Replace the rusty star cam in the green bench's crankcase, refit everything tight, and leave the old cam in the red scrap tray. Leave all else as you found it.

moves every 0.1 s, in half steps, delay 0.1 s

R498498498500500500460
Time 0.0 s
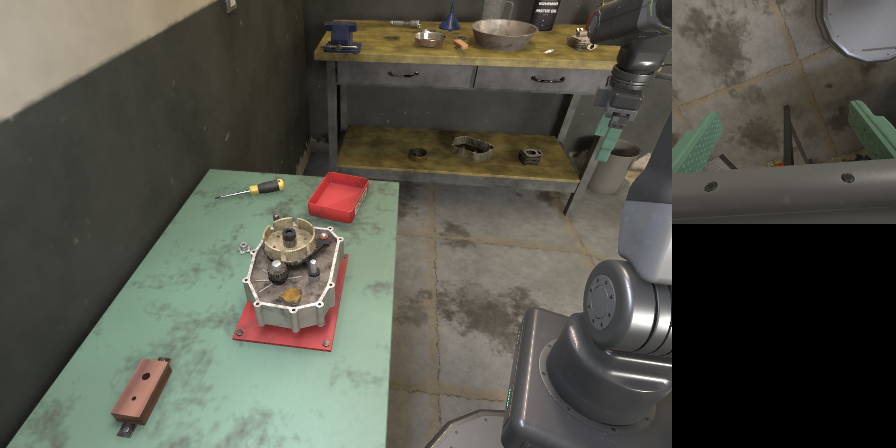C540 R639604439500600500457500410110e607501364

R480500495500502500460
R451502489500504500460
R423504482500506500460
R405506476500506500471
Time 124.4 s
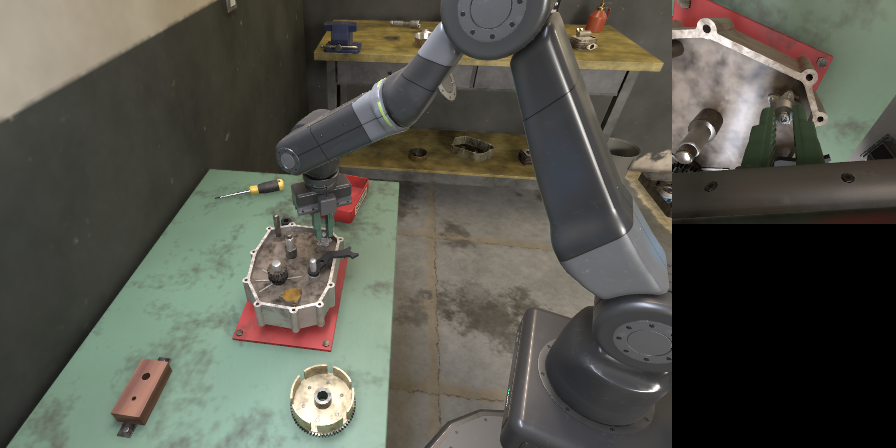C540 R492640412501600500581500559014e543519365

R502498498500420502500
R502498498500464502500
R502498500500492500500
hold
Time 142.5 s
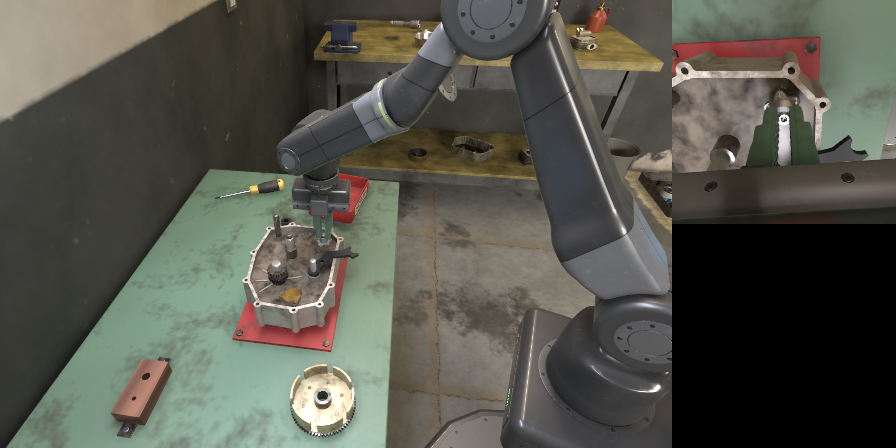C540 R492640412500600500592500461009e543520365

R502508498500606500500
R502508498500606500500
R502508498500608500500
R502508498500608500500
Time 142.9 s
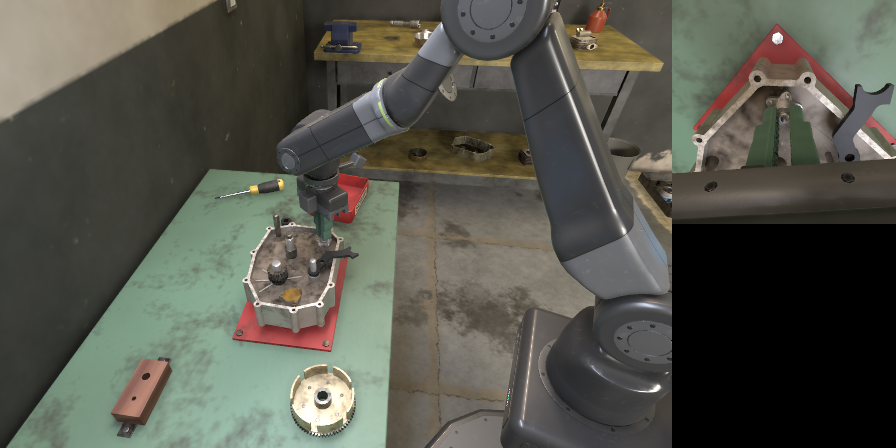C540 R492640412500600500536500407009e543520365

R502508498500606500500
R502508498500606500500
R502508498500606500500
R502508498500606500500
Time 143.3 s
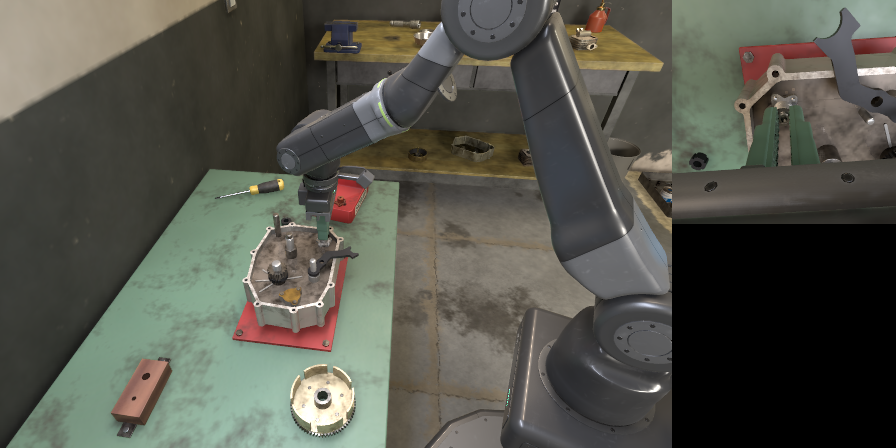C540 R492640412500600500468500405009e543520365

R502510500500606500500
R502510500500606500500
R502510500500606500500
R502510498500606500500
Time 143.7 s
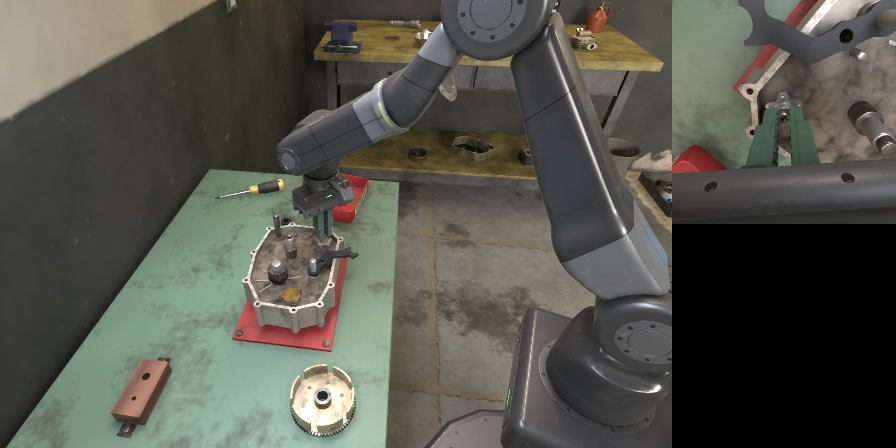C540 R492640412500600500406500465009e543520365

R502510498500608500500
R502510498500608500500
R502510500500606500500
R502510500500606500500
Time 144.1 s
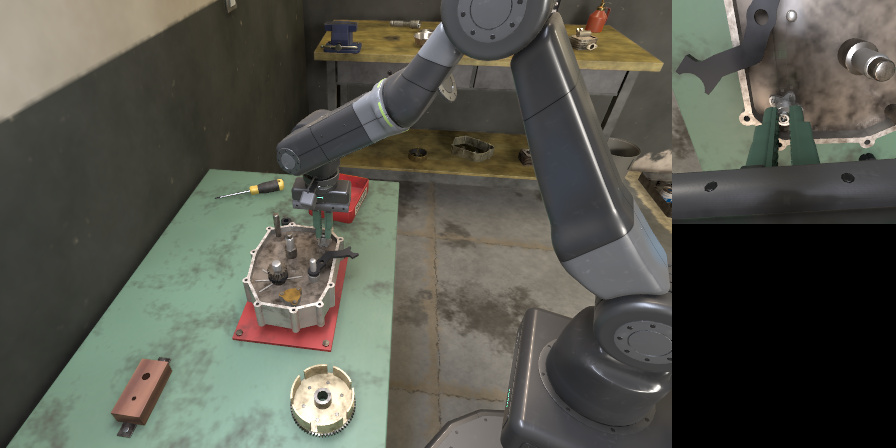C540 R492640412500600500406500533009e543520365

R502510500500606500500
R502510500500606500500
R502510498500606500500
R502510498500608500500
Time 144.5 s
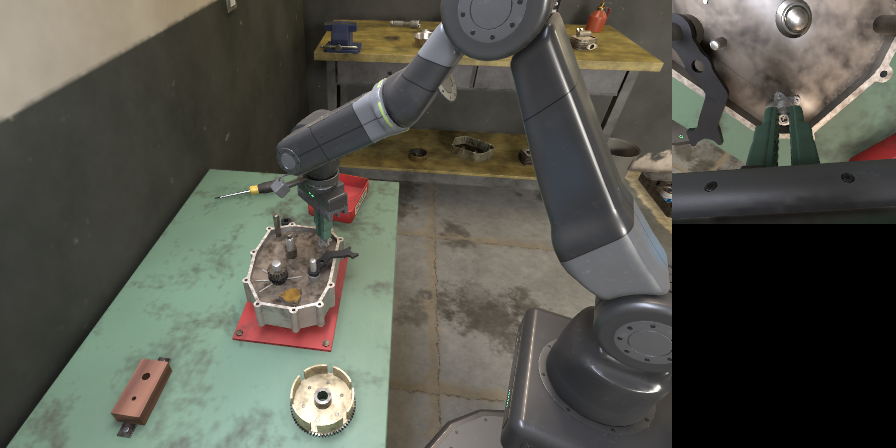C540 R492640412500600500457500590009e543520365

R502510498500608500500
R502510500500600500500
R502510500500562500500
R502510498500524500500
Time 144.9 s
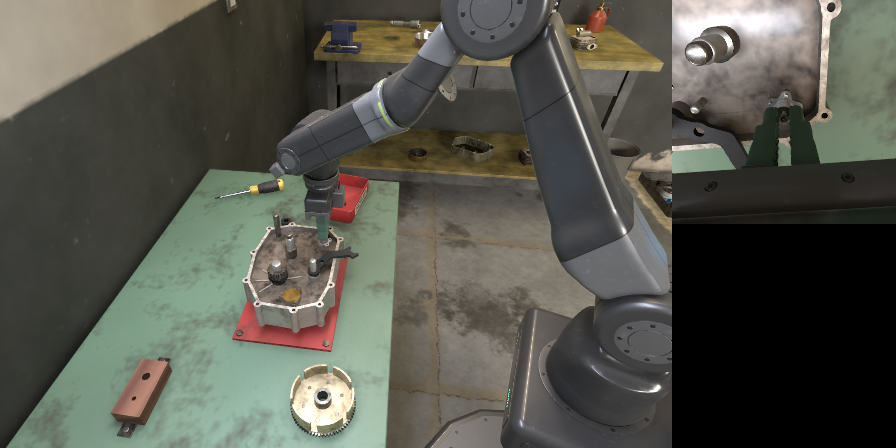C540 R492640412500600500528500596009e543520365

hold
hold
R502506498
R502500498500502500510
R502500498500502500505
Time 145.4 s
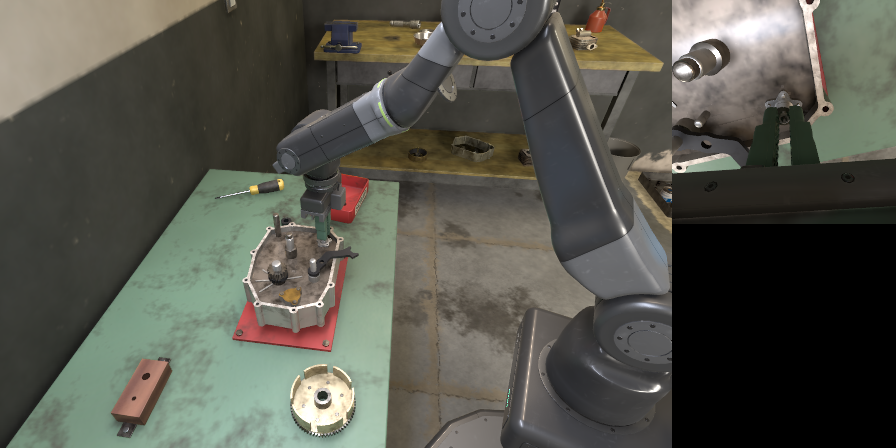C540 R492640412500600500533500595009e543520365

hold
hold
hold
R502500500500500500500
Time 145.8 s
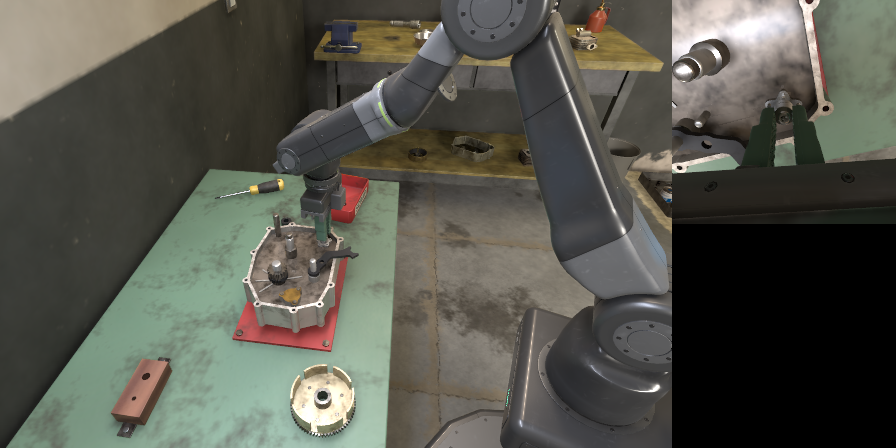C540 R492640412500600500533500594014e543519365

R502500500500492500500
R500500500500456500500
R500500498500418500500
R502500498500400500500
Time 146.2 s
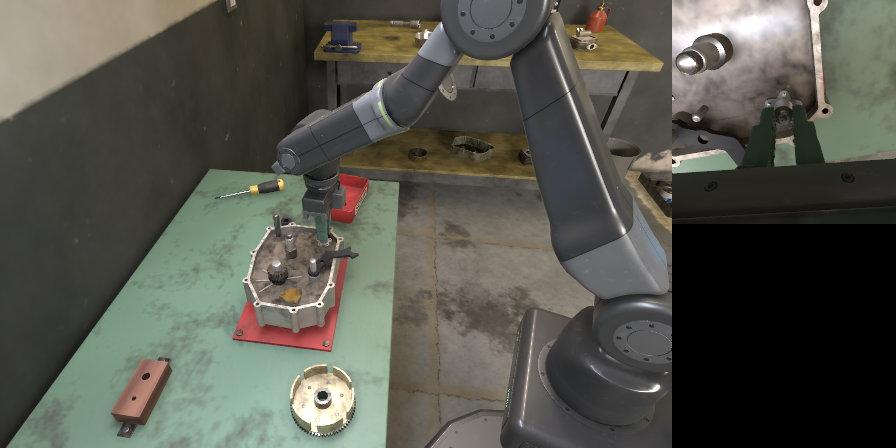C540 R492640412500600500501500600014e543520365

R502500498500396500500
R502500500500396500500
R500500500500396500500
R500500498500398500500
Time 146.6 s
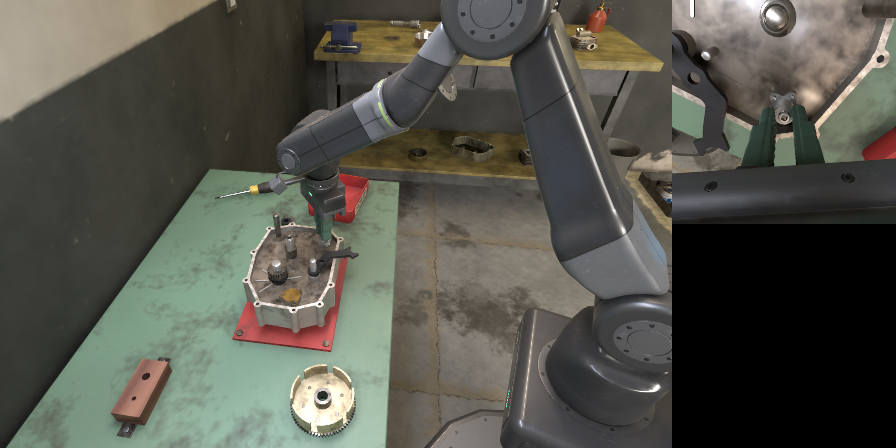C540 R492640412500600500436500577014e543520365

R502500498500398500500
R502500498500396500500
R502500500500396500500
R502500498500396500500
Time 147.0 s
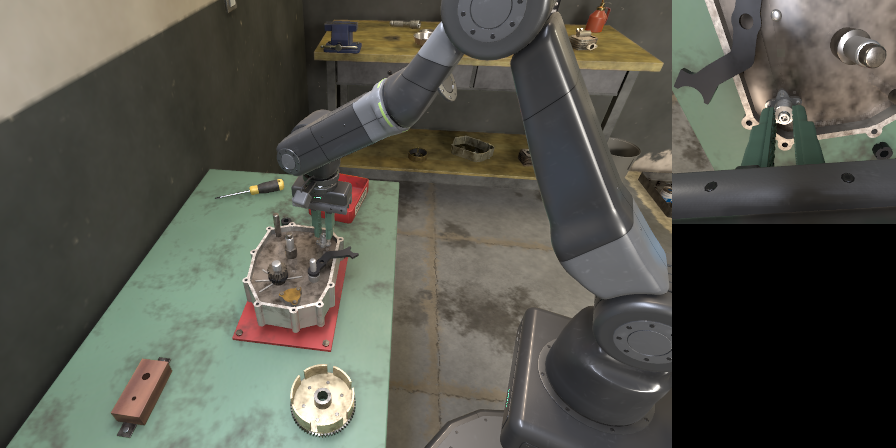C540 R492640412500600500400500508014e543519365

R502500498500396500500
R500500498500396500500
R500500500500398500500
R502500500500398500500
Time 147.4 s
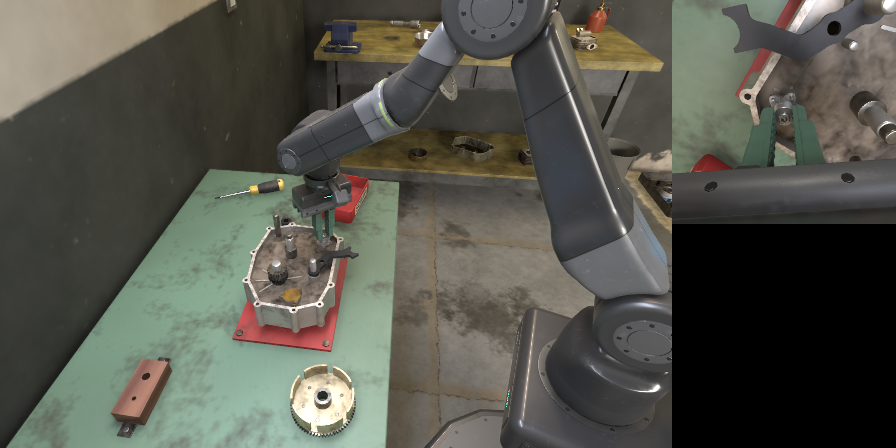C540 R492640412500600500424500435014e543519365

R502500500500396500500
R502500500500396500500
R500500500500396500500
R500500498500396500500
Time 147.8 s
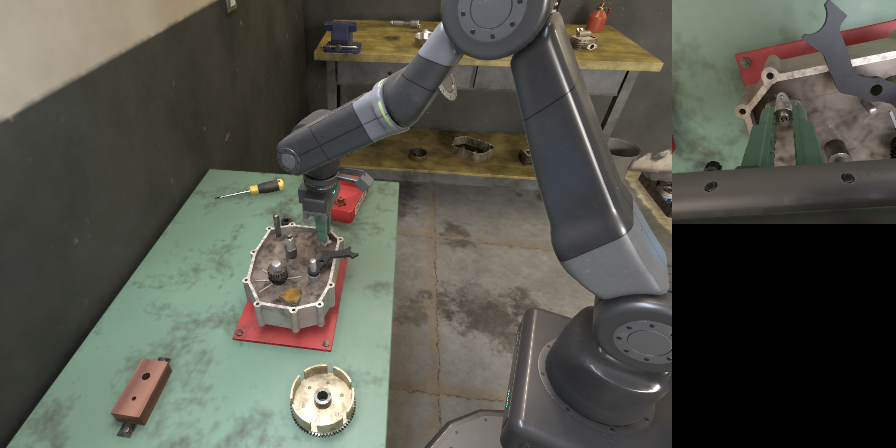C540 R492640412500600500494500400014e543520365

R502502498500398500500
R502504498500398500500
R502506498500396500500
R500506498500396500500
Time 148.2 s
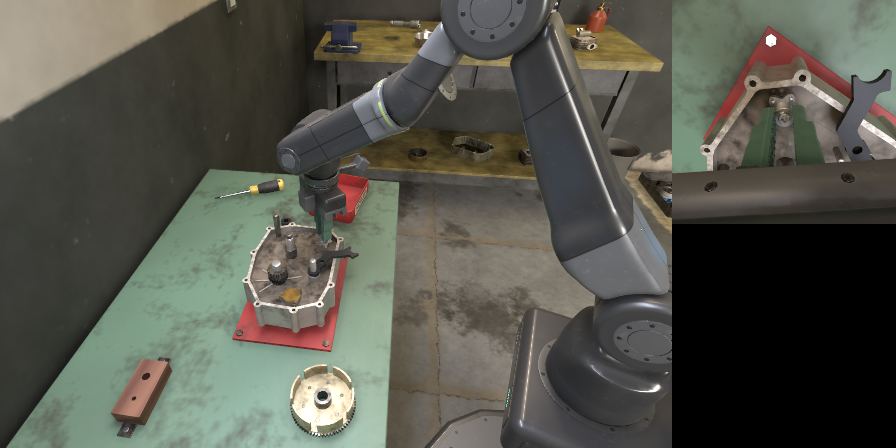C540 R492640412500600500574500432014e543520365

R500508498500404500486
R502508498500440500500
hold
hold
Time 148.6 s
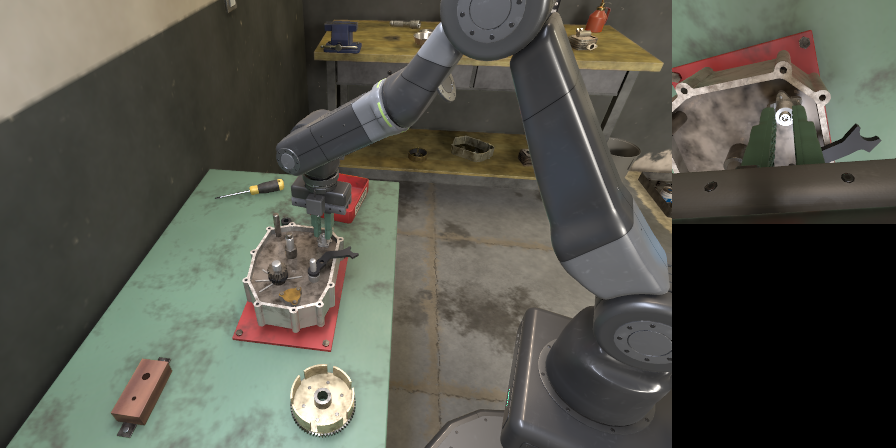C540 R492640412500600500596500473010e543520365

R502508498500500500500
hold
hold
hold
R502508498500546500500
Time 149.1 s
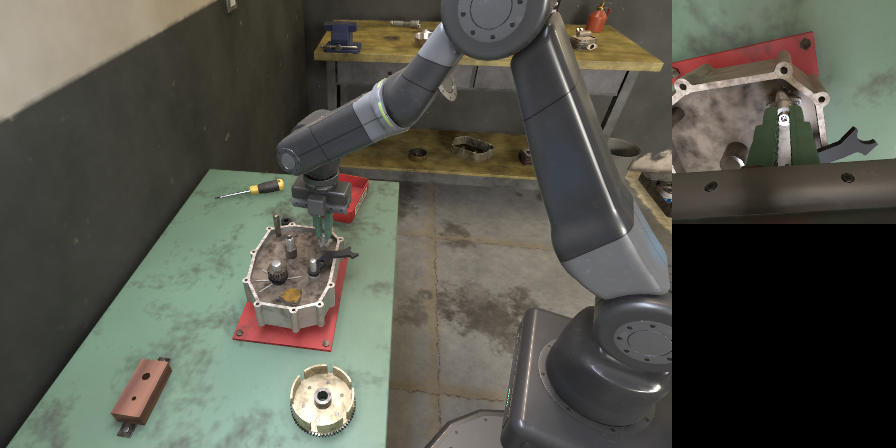C540 R492640412500600500596500473009e543520365

R502510498500590500500
R502510498500604500500
R502510498500606500500
R502510498500608500500
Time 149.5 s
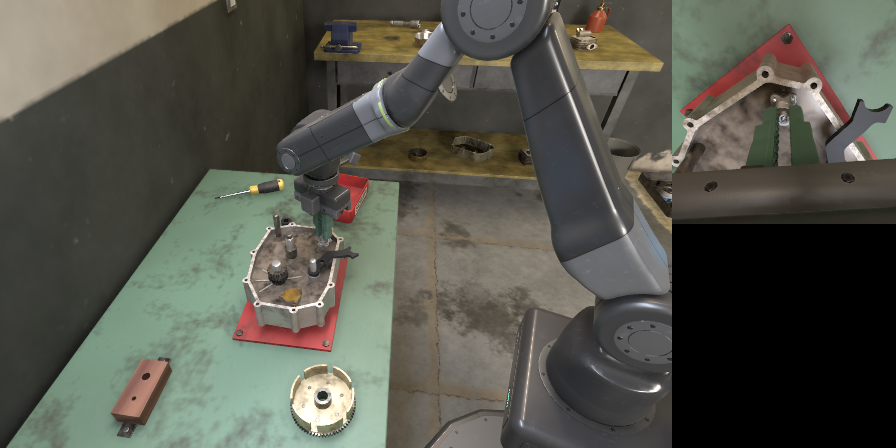C540 R492640412500600500563500422009e543520365

R502510498500608500500
R502510498500606500500
R502510498500606500500
R502510498500608500500
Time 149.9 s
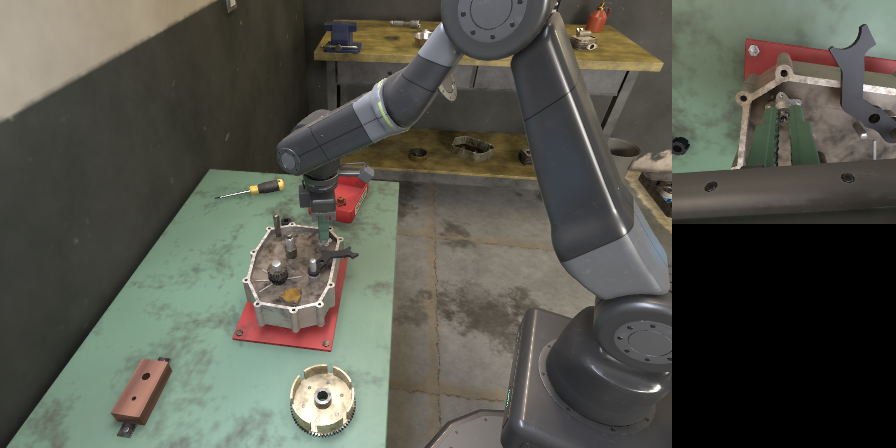C540 R492640412500600500488500401009e543520365

R502510500500608500500
R502510500500608500500
R502510500500608500500
R502512500500606500500
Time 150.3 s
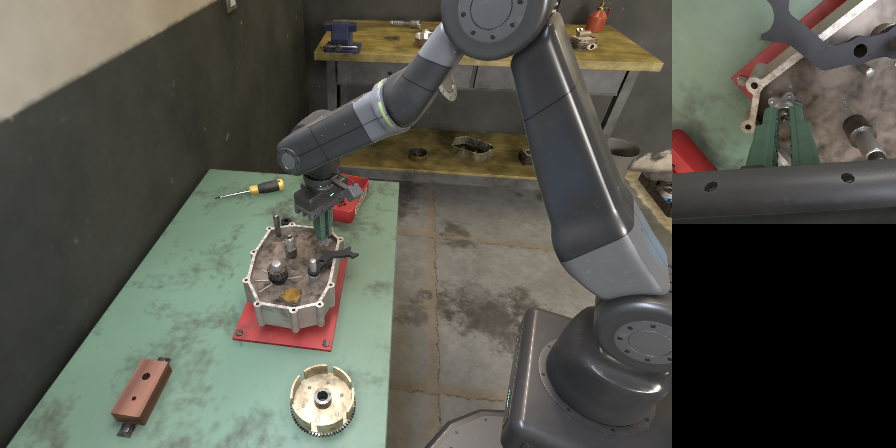C540 R492640412500600500420500440009e543520365

R502512500500606500500
R502512498500608500500
R502512498500608500500
R502512498500608500500
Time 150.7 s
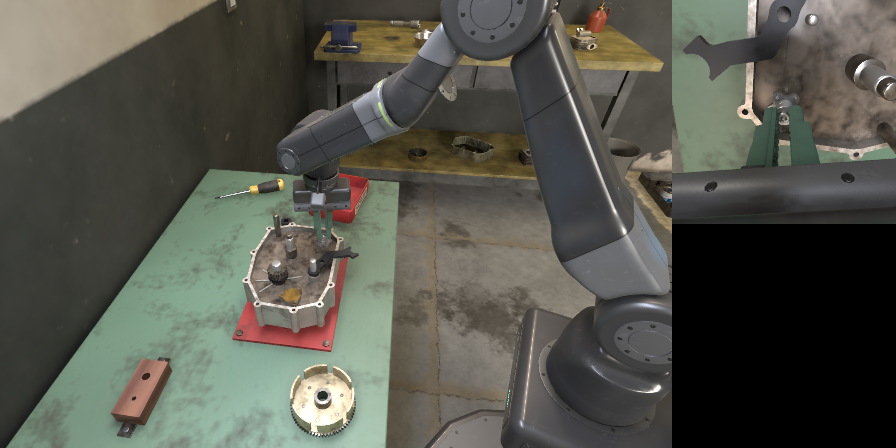C540 R492640412500600500401500514009e543520365

R502512498500608500500
R502512498500610500500
R502512498500602500500
R502512500500564500500
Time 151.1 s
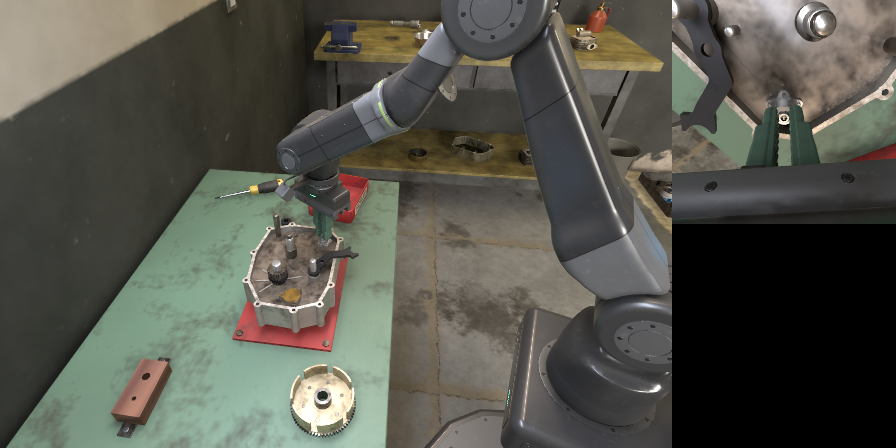C540 R492640412500600500441500580010e543520365

R502512498500526500500
hold
hold
R502512498500532500500
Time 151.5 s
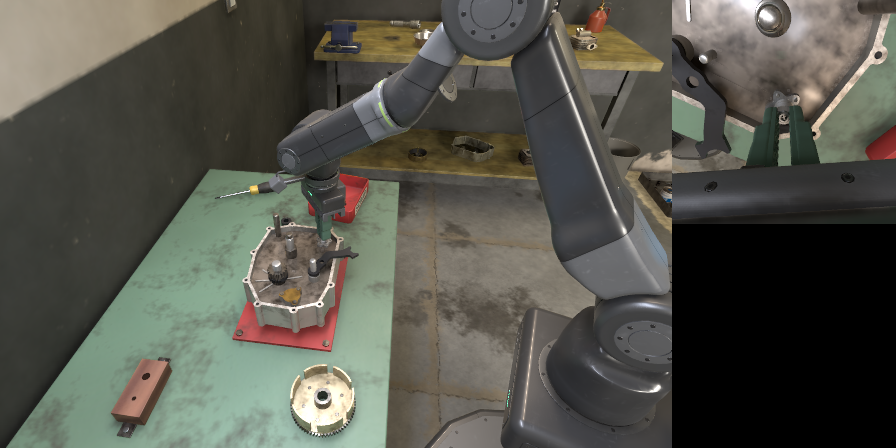C540 R492640412500600500456500590009e543520365

R502512498500560500500
R500512498500570500500
R500512498500572500500
R500512498500572500500
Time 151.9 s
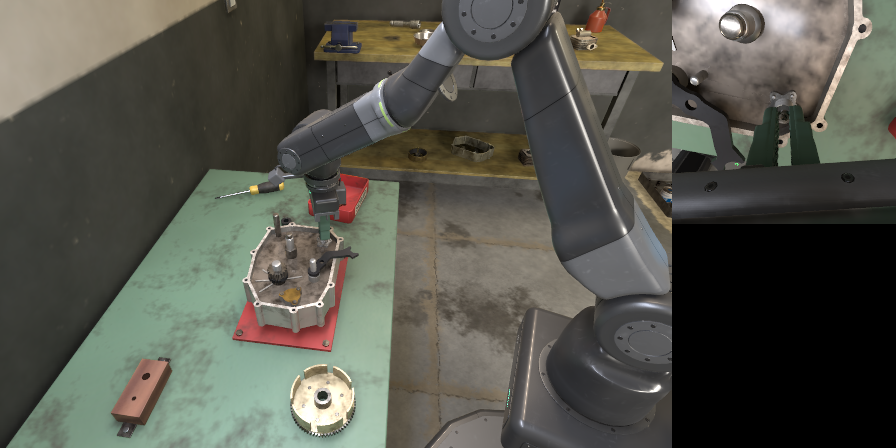C540 R492640412500600500502500600009e543520365

R500512500500568500500
R500512500500544500500
R500512500500518500500
hold
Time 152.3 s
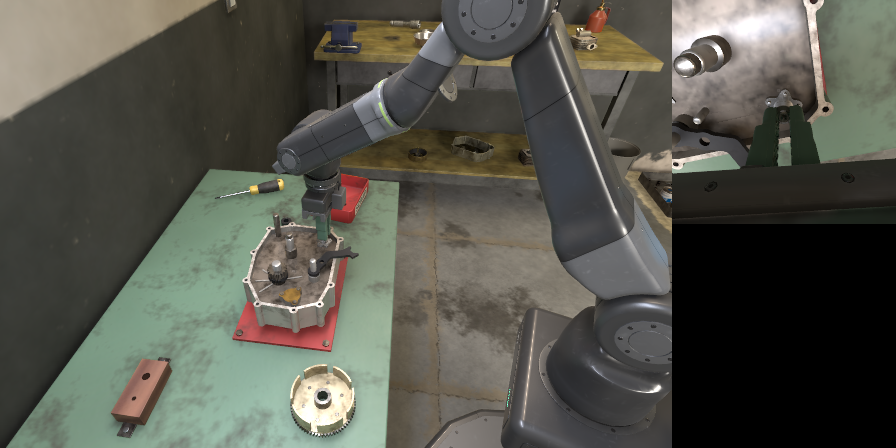C540 R492640412500600500532500595009e543520365

hold
R500506500
R500502500500504500516
R500500500
